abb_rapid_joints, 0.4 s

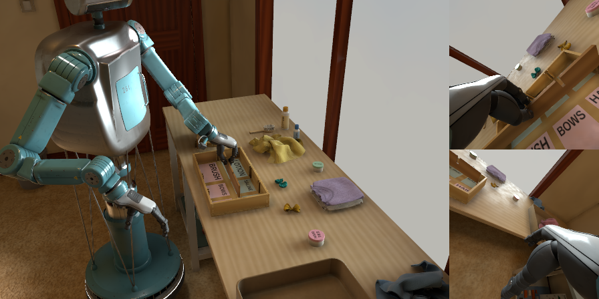R joints -27 37 29 118 47 -61 -4, 326 -454 154, 0 0 -100, 100 0 0, 96, tips 15 -12 123, 21 106 124, 4 106 125. L joints 40 -2 -64 76 -9 -98 82, 475 21 114, -1 12 -99, -90 -44 -5, 2, tips 15 -37 124, 24 -53 126, 6 -54 125. Torso joints 383. Base. Camera 757 -1301 915, -19 85 -48, 98 20 -3
T_ROB_R: MoveAbsJ [-27.5,36.7,29.0,118.2,47.3,-60.8,-3.9], vmax, fine, tool0;
T_ROB_R: g_MoveTo 96.0;
T_ROB_R: Set_thumb [15.0,-12.0,123.1];
T_ROB_R: Set_index [21.2,105.6,124.3];
T_ROB_R: Set_middle [4.0,106.3,125.3];
T_ROB_L: MoveAbsJ [40.0,-1.8,-64.2,76.4,-9.2,-97.5,81.7], vmax, fine, tool0;
T_ROB_L: g_MoveTo 1.6;
T_ROB_L: Set_thumb [15.3,-37.2,124.3];
T_ROB_L: Set_index [24.2,-53.5,125.6];
T_ROB_L: Set_middle [5.7,-54.1,125.1];
Set_torso [383.5];
Set_base [0.0,0.0,0.0];

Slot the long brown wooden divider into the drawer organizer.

T_ROB_R: MoveAbsJ [-27.5,36.8,29.1,118.2,47.3,-60.8,-3.9], vmax, fine, tool0;
T_ROB_L: MoveAbsJ [42.6,-2.9,-68.3,71.0,-5.8,-96.2,84.4], vmax, fine, tool0;
T_ROB_L: g_MoveTo 0.0;
T_ROB_L: Set_thumb [16.2,-48.3,120.6];
T_ROB_L: Set_index [22.7,-47.6,123.4];
T_ROB_L: Set_middle [6.3,-50.3,122.6];
Set_base [-0.2,0.1,0.0];
